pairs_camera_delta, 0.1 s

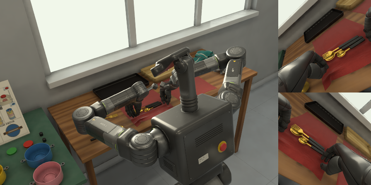R 158 56 1540, 8 89 45, -55 -33 77, 9, tips 14 35 124, 22 60 126, 4 58 125, -12 59 122, -27 60 109. L -7 121 1462, 17 87 47, 55 31 -78, 0, tips 14 -50 121, 22 -53 125, 4 -53 124, -12 -51 122, -28 -53 109. Base. Camera 937, -6 -83 -55

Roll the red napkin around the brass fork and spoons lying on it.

R: position x=+0 y=+3 z=-3 rotation rx=+0.8 ry=-0.4 rz=+0.4 grip=+12 thumb thumb_x=+0 thumb_y=-8 thumb_z=+1 index index_x=-1 index_y=+8 index_z=+0 middle middle_x=+0 middle_y=+8 middle_z=+0 ring ring_x=+0 ring_y=+8 ring_z=+0 little little_x=+0 little_y=+8 little_z=+0 | L: position x=+0 y=+0 z=+0 thumb thumb_x=+1 thumb_y=+7 thumb_z=+2 index index_x=+0 index_y=+2 index_z=+0 middle middle_x=+0 middle_y=-3 middle_z=+1 ring ring_x=+0 ring_y=+0 ring_z=+0 little little_x=+0 little_y=+0 little_z=+0 | base forward=+0 left=+0 turn_left=+0.0
